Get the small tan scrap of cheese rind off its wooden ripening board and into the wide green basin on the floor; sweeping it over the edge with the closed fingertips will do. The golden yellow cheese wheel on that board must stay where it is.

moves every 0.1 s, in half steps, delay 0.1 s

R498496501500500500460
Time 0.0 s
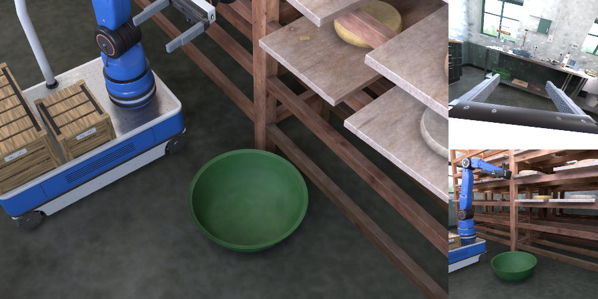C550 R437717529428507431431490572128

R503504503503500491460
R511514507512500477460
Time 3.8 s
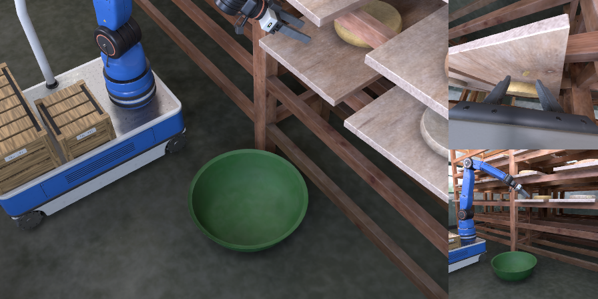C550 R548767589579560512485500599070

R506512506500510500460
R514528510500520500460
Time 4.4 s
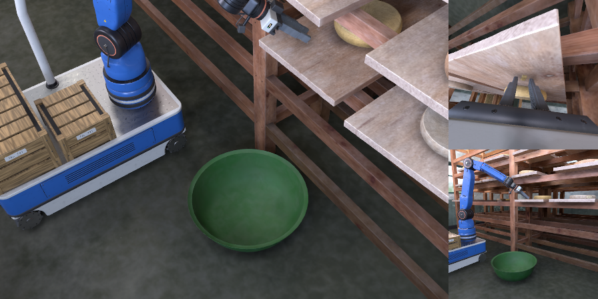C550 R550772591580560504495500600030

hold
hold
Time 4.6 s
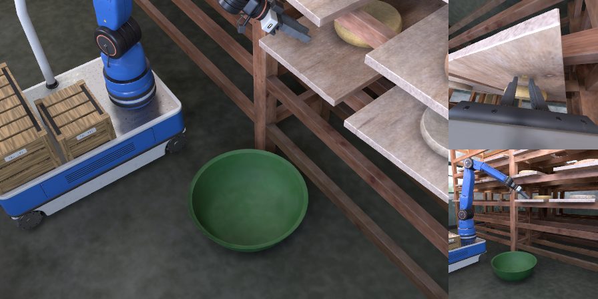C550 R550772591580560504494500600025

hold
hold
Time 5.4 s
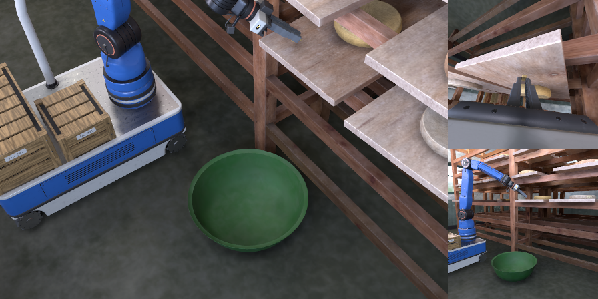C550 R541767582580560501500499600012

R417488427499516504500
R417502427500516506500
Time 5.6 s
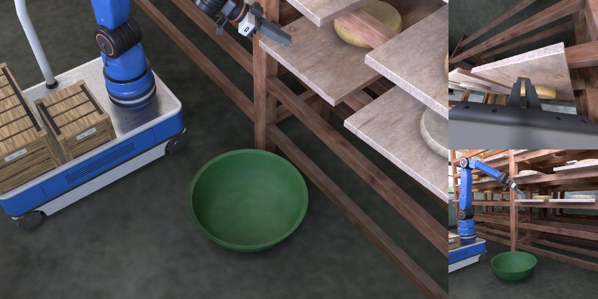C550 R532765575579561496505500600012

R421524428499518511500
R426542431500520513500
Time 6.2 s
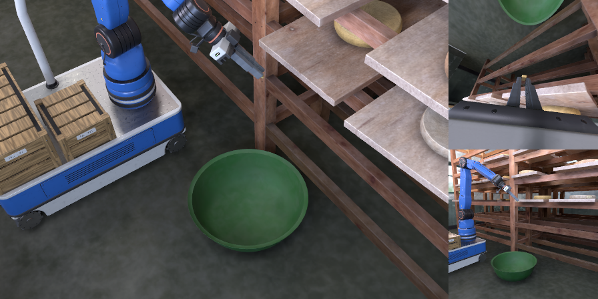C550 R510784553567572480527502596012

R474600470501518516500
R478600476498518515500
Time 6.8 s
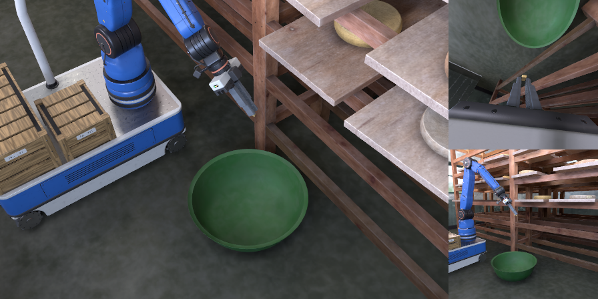C550 R504815546551580470543506590012

R492590488500512508500
R493590490500512506500
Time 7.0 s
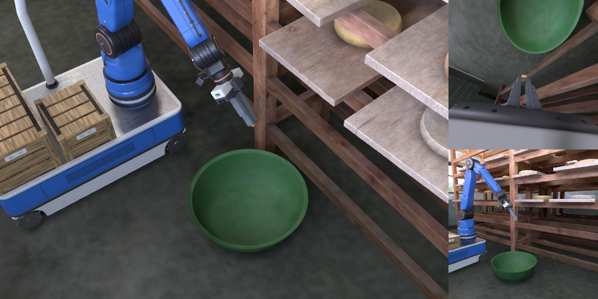C550 R504825544547582467547508588012

R493588492500512506500
R496582493500512506500
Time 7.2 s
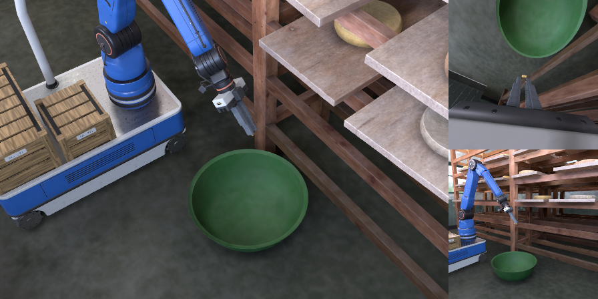C550 R503836543543583465551509586012

R496558495499508504500
R497532499
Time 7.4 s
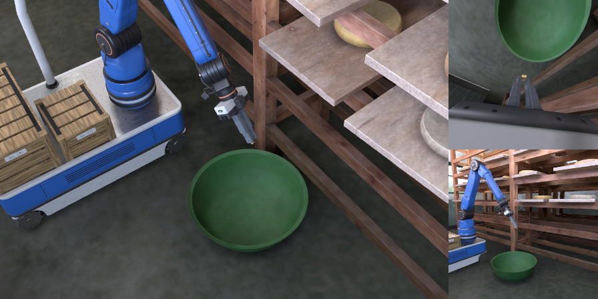C550 R503845542540584463554511583012

R497518499500502500500
R497518499
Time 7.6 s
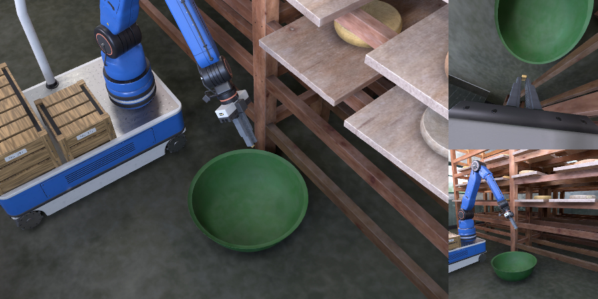C550 R503848542538584463555511583012

R497518499499502498500
R497518499499502498500
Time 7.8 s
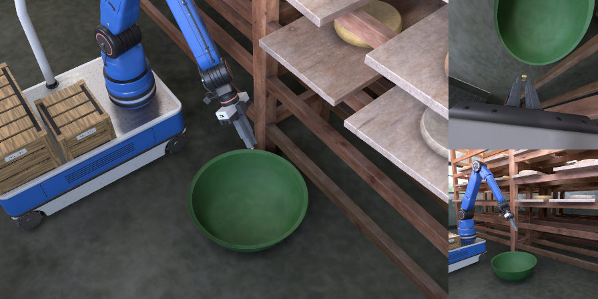C550 R503850542538585462556512582012

R497518499499502498500
R497516499
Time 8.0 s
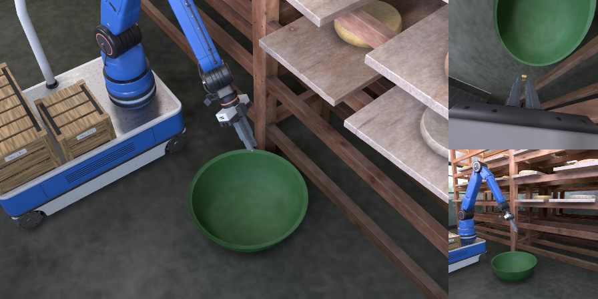C550 R503853542538584462557512582012

R497534497502504499500
R498564494502508499500
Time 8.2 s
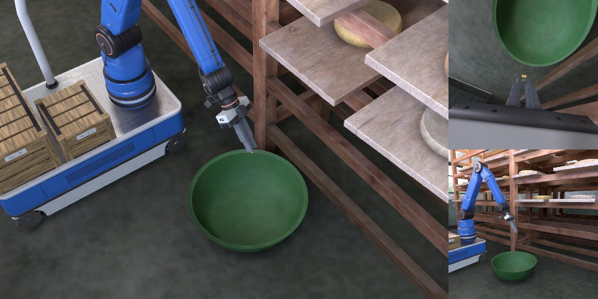C550 R503856542537585462558511581012

R500586494500508500500
R499594496500508500500
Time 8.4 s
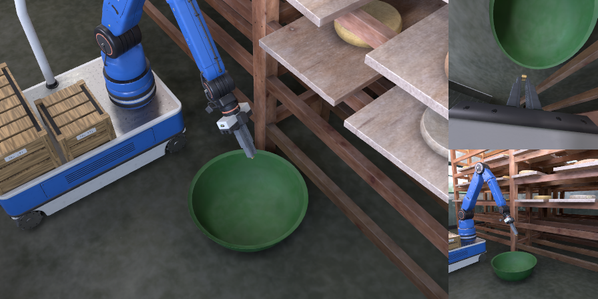C550 R503864541536585461560511579012

R499596496502510499500
R501598496501510497500
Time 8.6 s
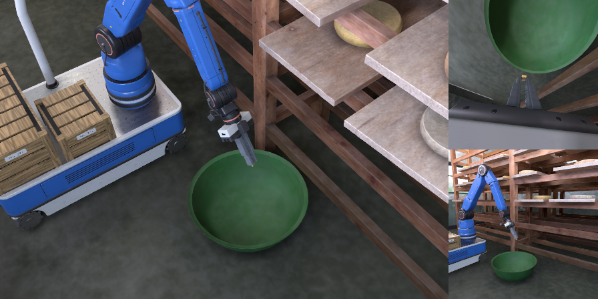C550 R503877540534585460563511577012

R501600497501508497500
R499600498501508496500
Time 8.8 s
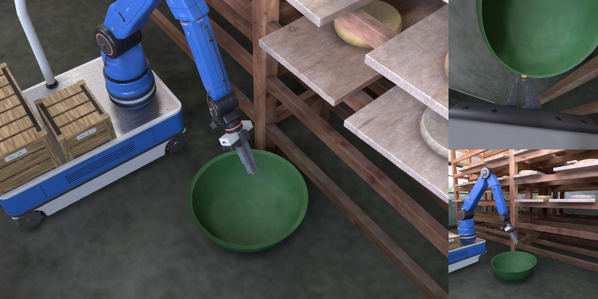C550 R503889540534585459566510575012

R501600497501508496500
R501600497501506496500
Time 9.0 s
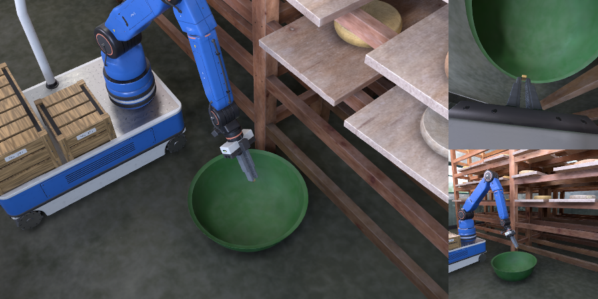C550 R503897540534585459568509573012

R502600499501506496500
R504600499501508496500
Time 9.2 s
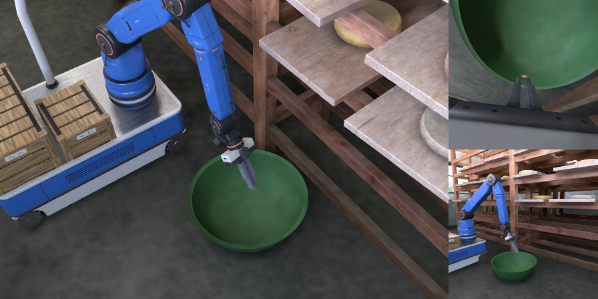C550 R503912539534584458570507571012

R504600499503508495500
R504600499502508493500
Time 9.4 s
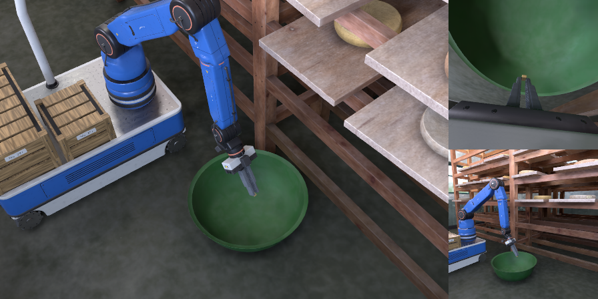C550 R504920539534584458572506569012

R503598501500508494500
R505600503500508494500
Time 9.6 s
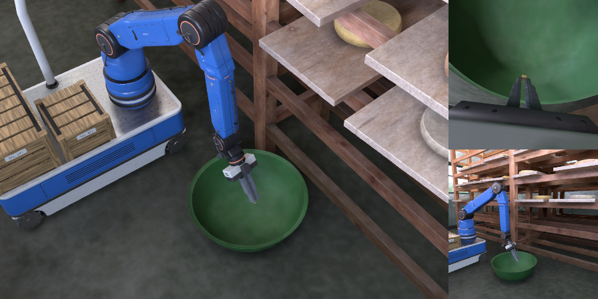C550 R504932539534584458574504567012

R505594503501506496500
R504586501499506496500
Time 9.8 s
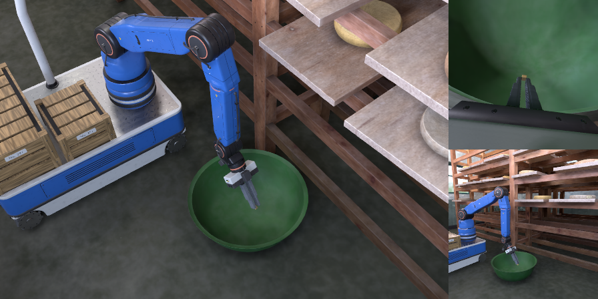C550 R505943540535583457576502565012

R503574501499506496500
R503564501499506496500
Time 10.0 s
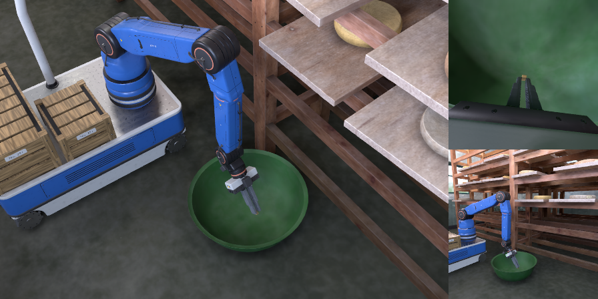C550 R505953540535583456577502563012

R503548501
R503536501499502498500
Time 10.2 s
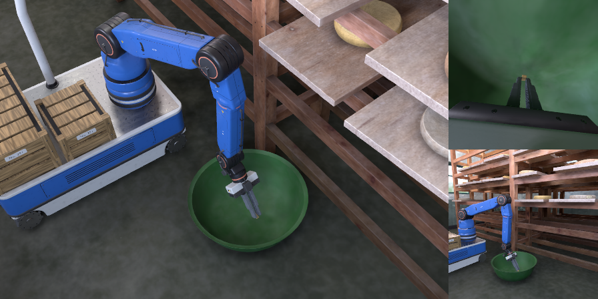C550 R505960540535582455579501562012

R503524501499502498500
R501514502
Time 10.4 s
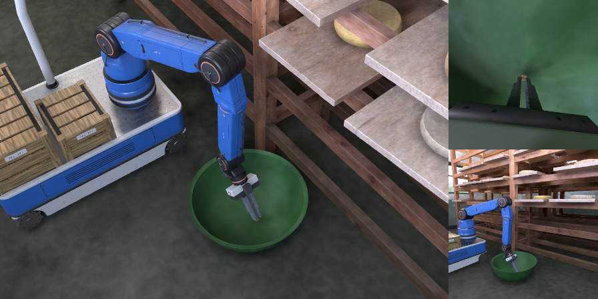C550 R506963540535582454579501561012

R501506502
R500502500
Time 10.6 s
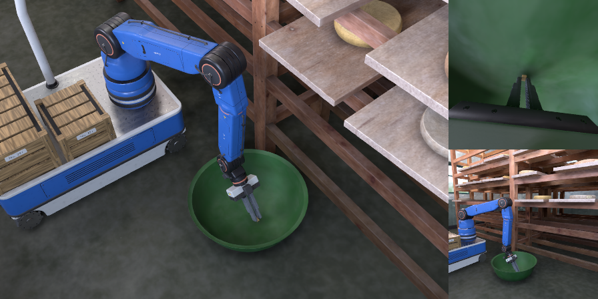C550 R506965540535582454579500561012

R500500500502500499500
hold
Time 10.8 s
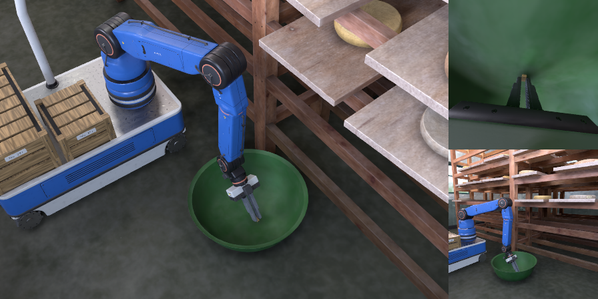C550 R506965540535582454579500561012

hold
R502500499500500500540
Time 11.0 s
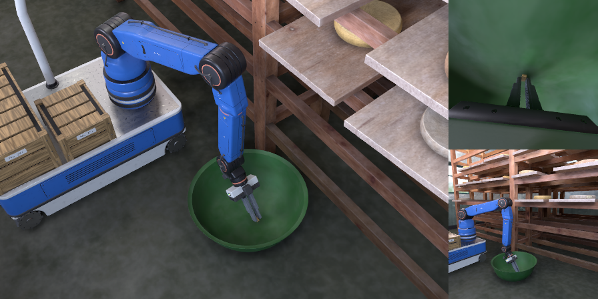C550 R506965540535582454579500561012

R502500499500500500540
R500498500500500500540
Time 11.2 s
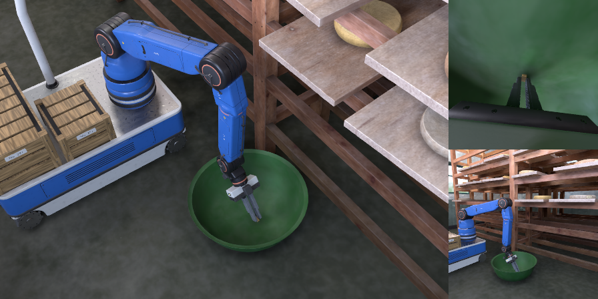C550 R506965540535582454579500561012

R500496500500500500540
R500490500500500500540
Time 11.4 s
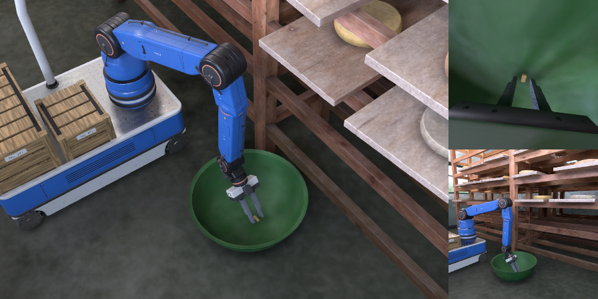C550 R506966540535582454579500561050

R498484501500500500540
R497478503500500500540
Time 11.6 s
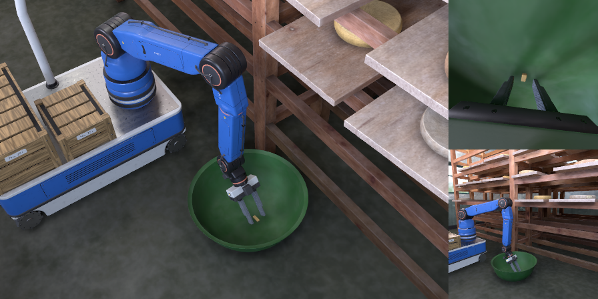C550 R506965540535582454579500561052

R495468504501500497540
R492448507501500497540
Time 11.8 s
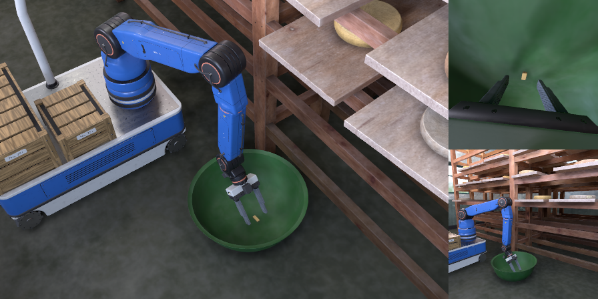C550 R505962541535582454579500561092

R488428510502498499536
R486414515
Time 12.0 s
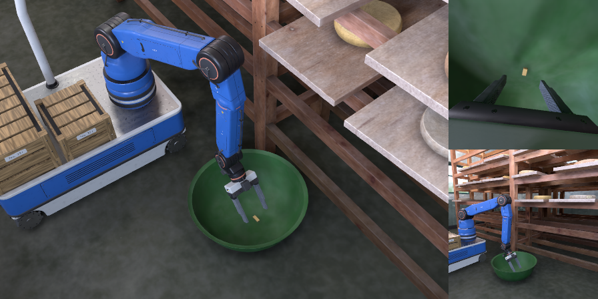C550 R504954542536582455579499561092

R484408515
R484404517502500499500
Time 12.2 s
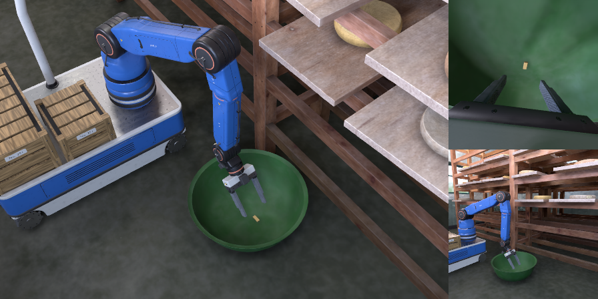C550 R502945544536582455579499561122

R484404517
R485404519500500500500
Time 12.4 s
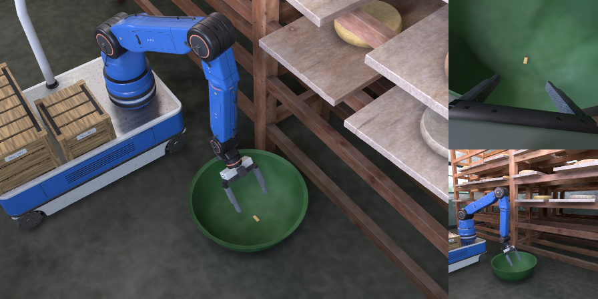C550 R501937545536582456579498562128

R486406521
R489412518498502501500
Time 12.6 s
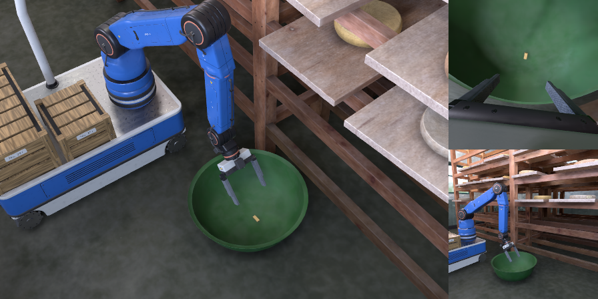C550 R499925548536582456579498562128

R491422518
R492436515499502503500
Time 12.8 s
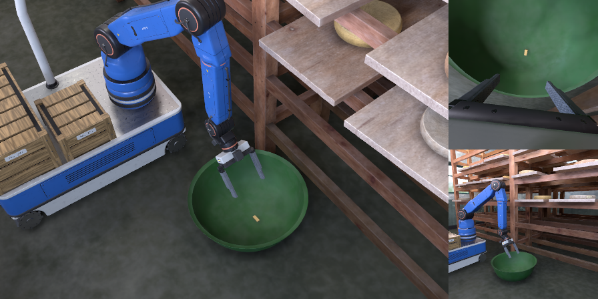C550 R498916550536582455579499561128

R493452511
R497472505
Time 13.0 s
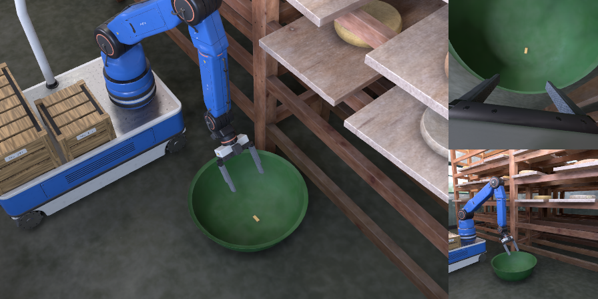C550 R498912551535582454580500561128

hold
hold
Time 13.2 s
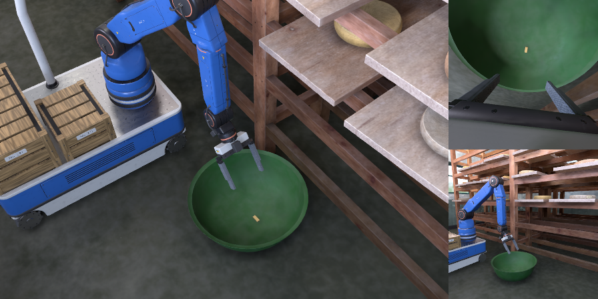C550 R497910551535582454580500561128

hold
hold
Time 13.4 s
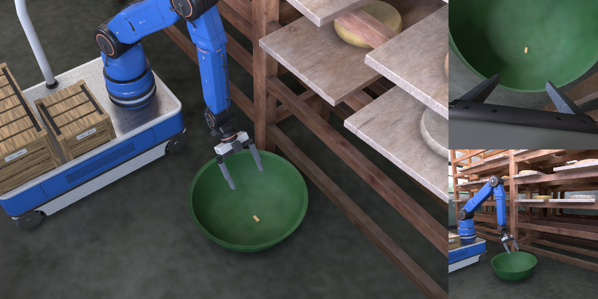C550 R497910551535582454580500561128

hold
hold
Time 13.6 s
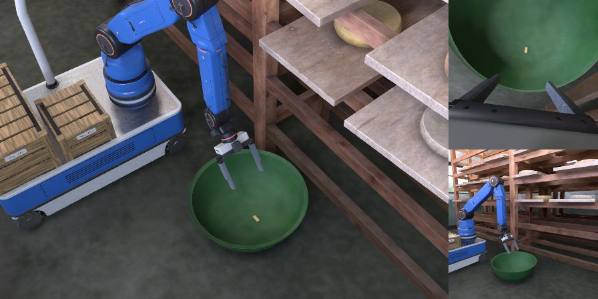C550 R497910551535582454580500561128

hold
hold
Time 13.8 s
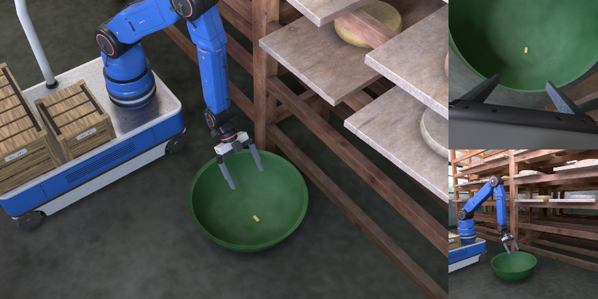C550 R497910551535582454580500561128

hold
hold
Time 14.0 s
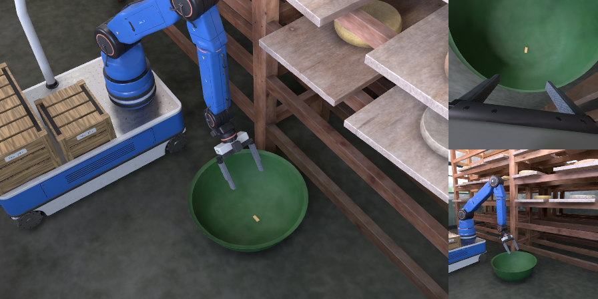C550 R497910551535582454580500561128

done
